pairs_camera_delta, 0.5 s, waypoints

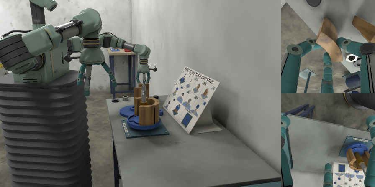R -178 -28 991, 0 95 30, 12 -30 95, 142, tips 0 -82 147, 71 41 147, -71 41 147. L 21 -65 1843, 0 96 30, 8 29 -95, 28, tips 0 27 147, 16 -11 147, -17 -11 147. Base. Camera 599, 0 -95 -30

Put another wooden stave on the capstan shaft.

L: position x=-2 y=-76 z=-33 rotation rx=+0.5 ry=+10.2 rz=+3.2 grip=-15 thumb thumb_x=+0 thumb_y=-18 thumb_z=-8 index index_x=-1 index_y=+13 index_z=-3 middle middle_x=+0 middle_y=+12 middle_z=-3 | base forward=+0 left=+0 turn_left=+0.0
